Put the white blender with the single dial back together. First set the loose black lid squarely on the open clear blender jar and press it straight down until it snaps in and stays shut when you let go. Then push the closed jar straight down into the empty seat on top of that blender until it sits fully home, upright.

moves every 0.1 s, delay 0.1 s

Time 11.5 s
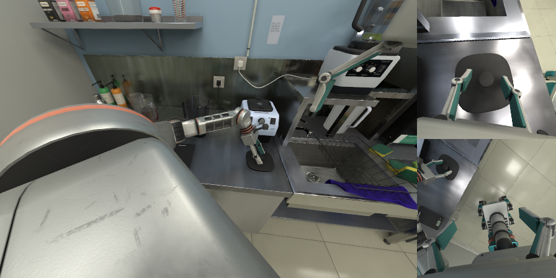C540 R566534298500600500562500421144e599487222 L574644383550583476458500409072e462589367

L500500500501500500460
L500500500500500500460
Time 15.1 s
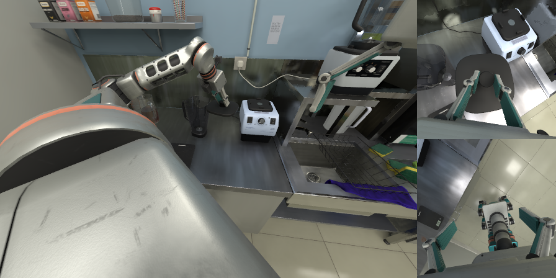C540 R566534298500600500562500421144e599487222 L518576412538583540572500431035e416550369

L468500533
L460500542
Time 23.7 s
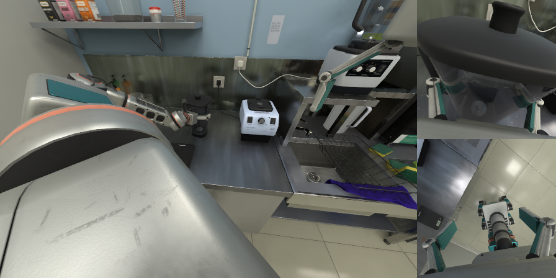C540 R566533298500600500562500421144e599486222 L486616451540534585591500458131e402543360

L512446502
L517437500501498500500
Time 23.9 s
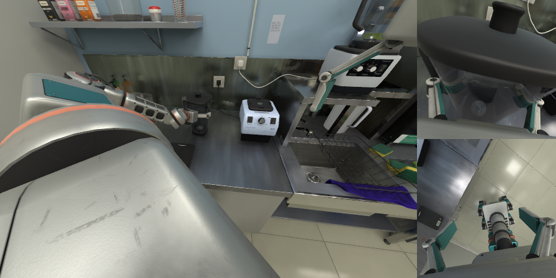C540 R566533298500600500562500421144e599486222 L487611451539535585591500458131e401541359

L520433501501497500500
L525434501501496499500
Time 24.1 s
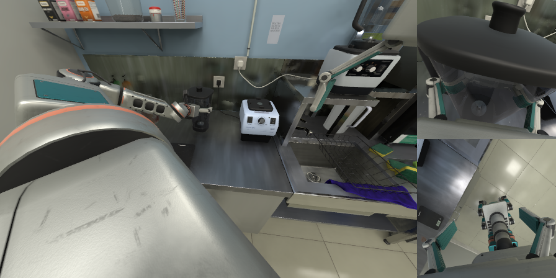C540 R566533298500600500562500421144e599486222 L489602452538535586591500459131e400539358

L529435501501496499500
L535437501501495499500
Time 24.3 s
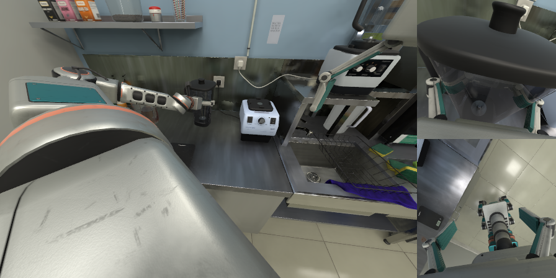C540 R566533298500600500562500421144e599486222 L493591452536535587592500462131e400538358

L539440501501494500500
L543444501501493500500
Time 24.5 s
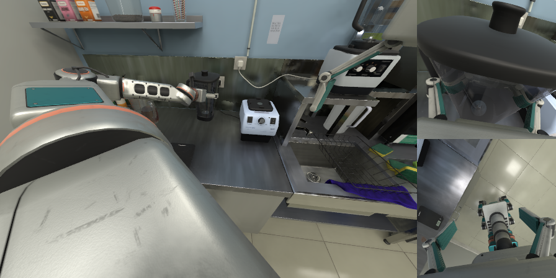C540 R566533298500600500562500421144e599486222 L500578452533534588594500465131e404541362

L547448501501493499500e547530529
L552453501501493499500e560529531
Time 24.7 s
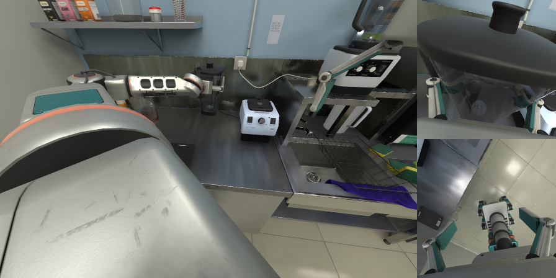C540 R566533298500600500562500421144e599486222 L505571452530535589595501468131e407544364

L556456501501493499500
L560463501501493500500
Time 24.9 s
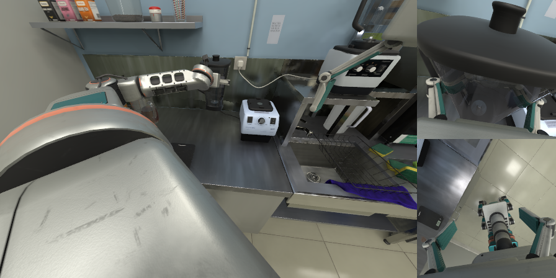C540 R566533298500600500562500421144e599486222 L513563453526535590596500472131e416549369

L562468500501494499500
L565474500501494499500
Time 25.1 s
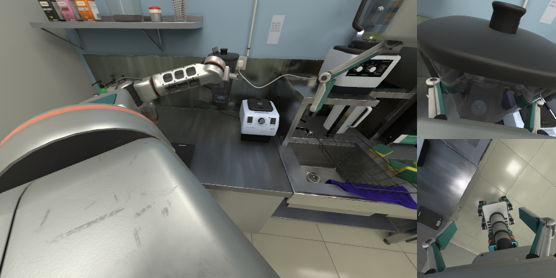C540 R566533298500600500562500421144e599486222 L523557453522535591597500476131e429553374

L566478499501495499500
L568484499501495500500
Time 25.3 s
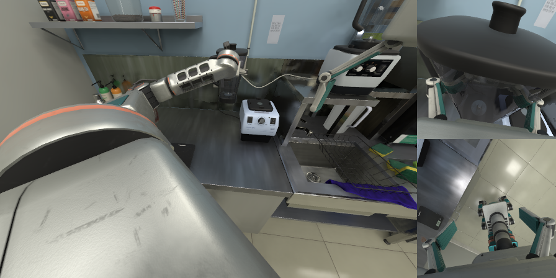C540 R566533298500600500562500421144e599486222 L533553453519535592598500480131e442556377

L569489499501496500500
L569494498501497500500
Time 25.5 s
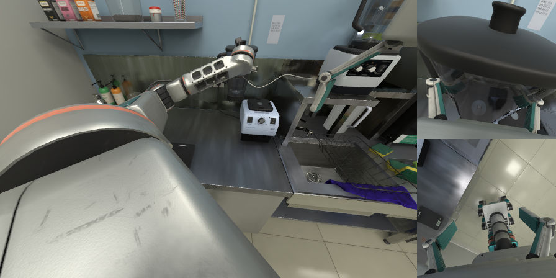C540 R566533298500600500562500421144e599486222 L544550454516534593599500483130e457557378

L568497498500498500500
L565500498
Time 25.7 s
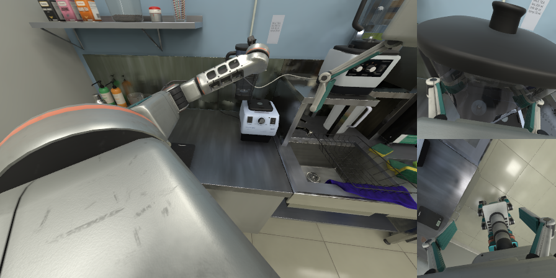C540 R566533298500600500562500421144e599486222 L556549454513534593599500486131e470557377

L559502498501499500500
L548503498
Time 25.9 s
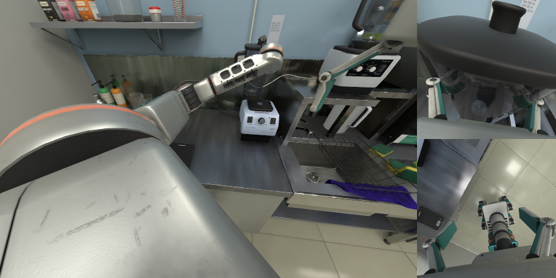C540 R566533298500600500562500421144e599486222 L567549454512535593599500487131e482556375

L535503498
L519501499
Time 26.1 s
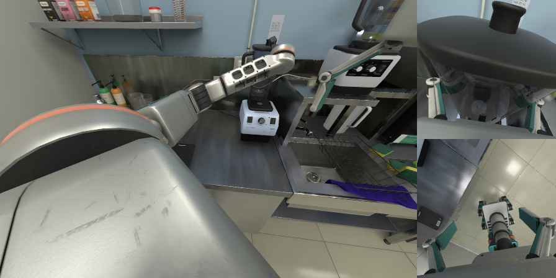C540 R566533298500600500562500421144e598486222 L576550453511534593599500488131e491554372

L508500500
hold
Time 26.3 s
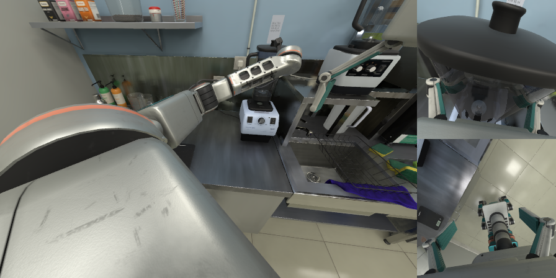C540 R566533298500600500562500421144e598486222 L581550453511534593599500488131e496553370

hold
L500499499
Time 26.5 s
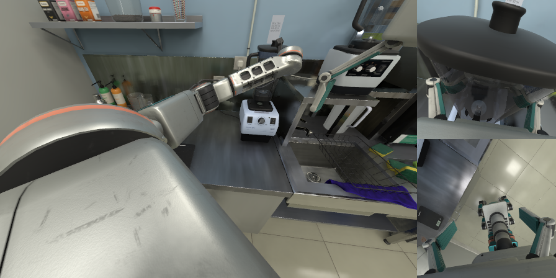C540 R566533298500600500562500421144e599486222 L581550453512534593599500487131e496553370

hold
hold
hold
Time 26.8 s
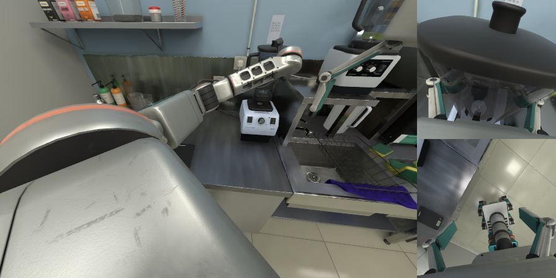C540 R566533298500600500562500421144e599486222 L581550453512534593599500487131e496553370

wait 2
L499499498
L499501498
L499503498499500500500
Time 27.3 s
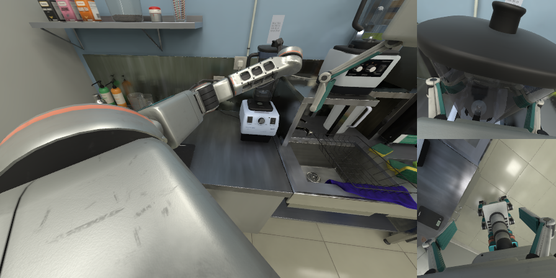C540 R566533298500600500562500421144e599486222 L581551453512534593599500487131e496554370

L499505499
L499505499499499500500
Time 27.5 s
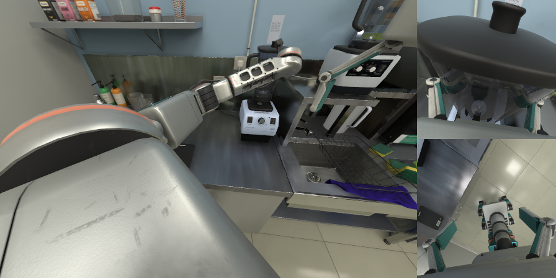C540 R566533298500600500562500421144e599486222 L581551453512534593599500487131e496554370

L499506499
L499506499500499501500
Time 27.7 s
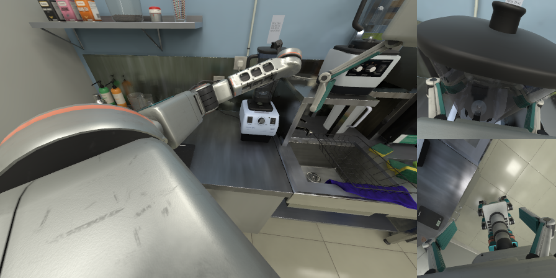C540 R566533298500600500562500421144e599486222 L581552453512535593599500488131e496554370

L499506499
L499506499
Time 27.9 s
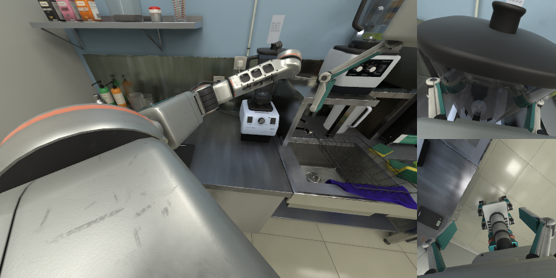C540 R566533298500600500562500421144e599486222 L581554453511535593599500488131e496555370

L500505499
L500505499
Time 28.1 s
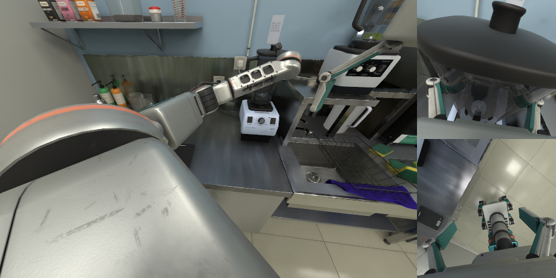C540 R566533298500600500562500421144e599486222 L581555453511535593599500488131e496555370

L500505499
L500506498
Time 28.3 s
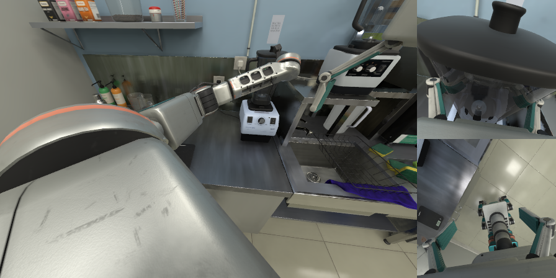C540 R566533298500600500562500421144e599486222 L581556453511535593599500488131e496556370

L499506499
L499505499
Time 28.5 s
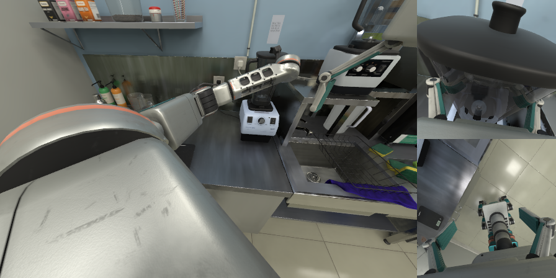C540 R566533298500600500562500421144e599486222 L581557453511535593599500488131e496557370

L499505499
L500506499
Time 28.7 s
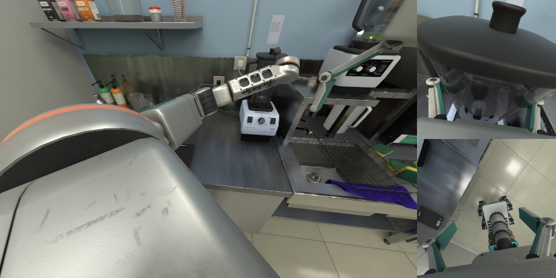C540 R566533298500600500562500421144e599486222 L581559453511535593599500488131e495557370

L500506499
L500506499
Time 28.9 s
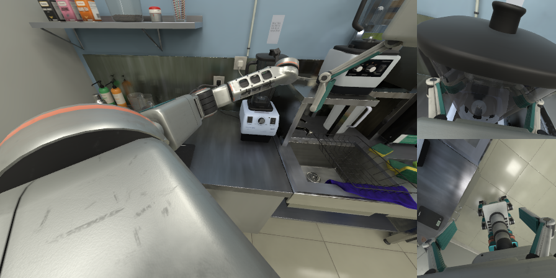C540 R566533298500600500562500421144e599486222 L581560453511535593599500488131e495558370

L500498499
hold
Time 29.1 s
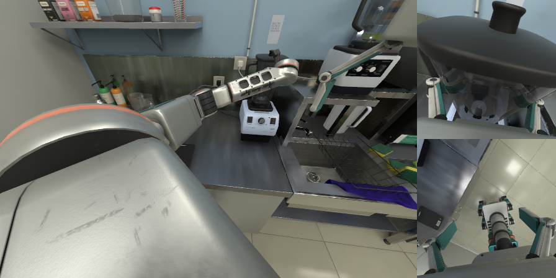C540 R566533298500600500562500421144e599486222 L581560453511534593599500488131e495558370

hold
hold
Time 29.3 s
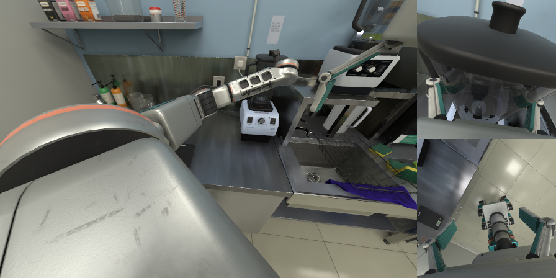C540 R566534298500600500562500421144e599487222 L581560453511535593599500488131e495558370

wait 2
L500502499
L500506499
L500509499
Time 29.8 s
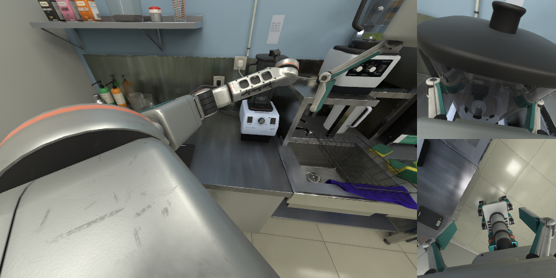C540 R566533298500600500562500421144e599486222 L581560453511535593599500488131e495558370

L500512500
hold
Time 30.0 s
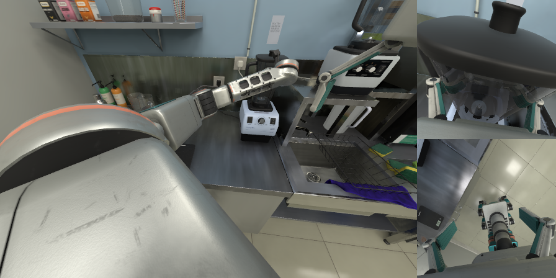C540 R566533298500600500562500421144e599487222 L581560453511534593599500488131e495558370

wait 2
L500507499
L500504500499500500513
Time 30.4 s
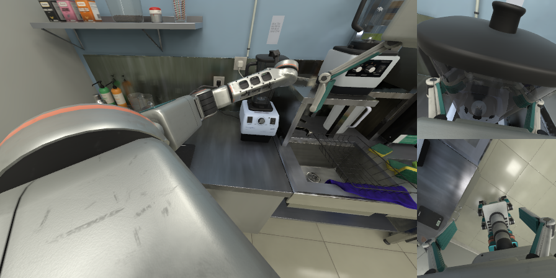C540 R566534298500600500562500421144e599487222 L581560453511534593599500488131e495559370

L500503500
hold
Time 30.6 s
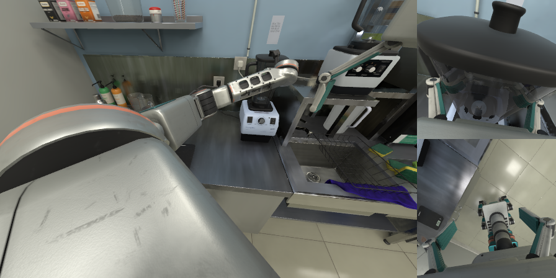C540 R566534298500600500562500421144e599487222 L581560453511534593599500488131e495558370

hold
L499499498
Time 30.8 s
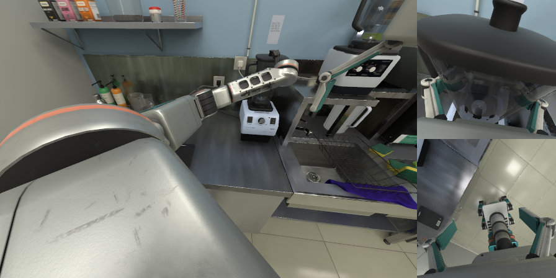C540 R566533298500600500562500421144e599486222 L581561453511535593599500488144e495559370

L498496490
L498492479
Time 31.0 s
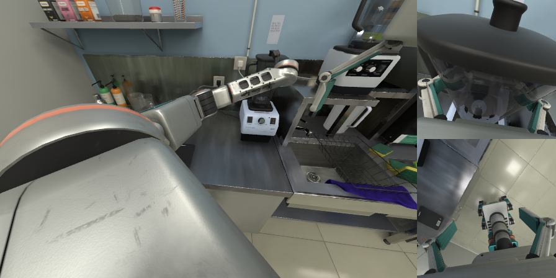C540 R566533298500600500562500421144e599486222 L581561453511535593599500488144e495559370

L497487466
L495483456
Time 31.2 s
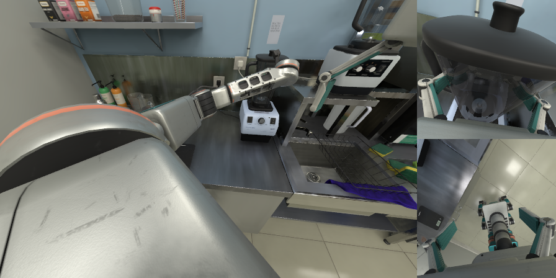C540 R566533298500600500562500421144e599486222 L581559449511535593599500488144e494560370

L494481449
L493480447
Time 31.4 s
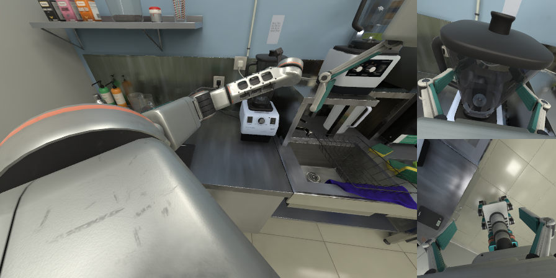C540 R566533298500600500562500421144e599486222 L580557443511535593599500488144e493561370

L494480447
L494481451
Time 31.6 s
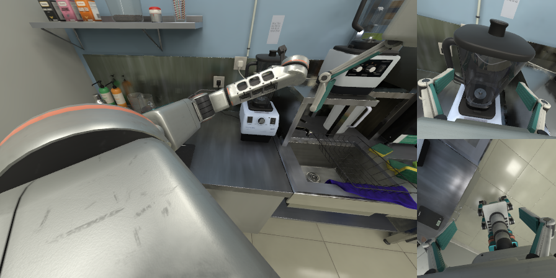C540 R566533298500600500562500421144e599486222 L579554435512535593599500488144e493563370

L496485459
L497489470
